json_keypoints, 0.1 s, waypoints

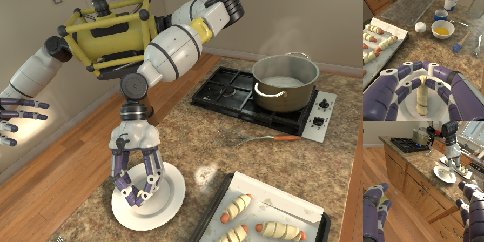R 636 -290 217, 11 86 -49, 95 6 31, 202, tips 29 -117 235, 29 116 235, -29 116 235, -29 -116 235. L 969 156 106, 64 -13 -76, -20 -98 0, 0, tips 29 7 236, 29 -13 236, -29 -18 234, -29 18 234. Camera 1332 367 722, -73 -5 -68, 8 98 -16
{"right": {"points": [623.2, -394.0, 276.0, 530.9, -297.4, 181.9, 740.9, -283.5, 251.6], "thumb": [29.5, -116.6, 234.7], "index": [29.5, 116.4, 234.7], "middle": [-29.5, 116.4, 234.7], "ring": [-29.5, -116.4, 234.7]}, "left": {"points": [892.7, 171.4, 197.0, 967.4, 146.3, 106.0, 971.3, 165.9, 106.0], "thumb": [29.5, 7.3, 235.6], "index": [29.5, -13.4, 235.6], "middle": [-29.5, -18.0, 233.7], "ring": [-29.5, 18.4, 233.8]}}

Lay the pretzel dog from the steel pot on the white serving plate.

{"right": {"points": [622.8, -394.3, 275.8, 530.8, -297.3, 182.0, 740.7, -283.8, 251.9]}, "left": {"points": [908.1, 167.3, 170.0, 984.2, 141.6, 80.2, 988.2, 162.0, 80.2], "thumb": [29.5, 0.9, 232.3], "index": [29.5, -3.5, 231.6], "middle": [-29.5, -14.5, 232.4], "ring": [-29.5, 14.5, 232.7]}}
